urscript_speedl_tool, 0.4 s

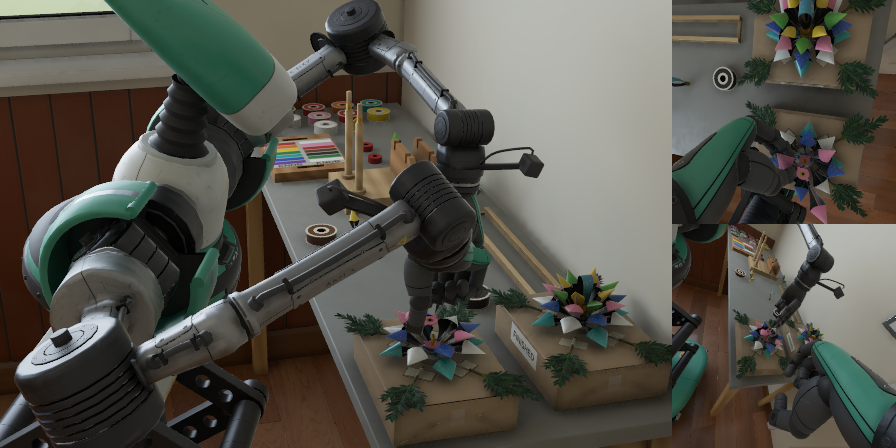R 96 520 888, -7 99 9, 36 -6 93, 13, tips 17 27 106, 17 66 108, 6 44 74, -10 40 66, -22 39 59. L 152 625 1150, -38 72 -59, -39 -70 -60, 9, tips 14 -35 125, 23 -58 126, 6 -59 125, -10 -41 64, -22 -39 57. Base. Camera 774, 0 42 91, 100 0 0

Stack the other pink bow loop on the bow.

speedl(in_tool([0.000, 0.000, 0.000, 0.00, 0.00, 0.00]), a=5) # right
rq_move(221) # right
set_thumb([0.000, 0.000, 0.000]) # right
set_index([0.000, 0.000, 0.000]) # right
set_middle([0.000, 0.000, 0.000]) # right
set_ring([0.000, 0.000, 0.000]) # right
set_little([0.000, 0.000, 0.000]) # right
speedl(in_tool([0.011, -0.032, 0.022, 0.00, 0.00, 0.00]), a=5) # left
rq_move(255) # left
set_thumb([0.000, 0.000, 0.000]) # left
set_index([0.000, 0.000, 0.000]) # left
set_middle([0.000, 0.000, 0.000]) # left
set_ring([0.000, 0.000, 0.000]) # left
set_little([0.000, 0.000, 0.000]) # left
set_base([0.000, 0.000, 0.000])
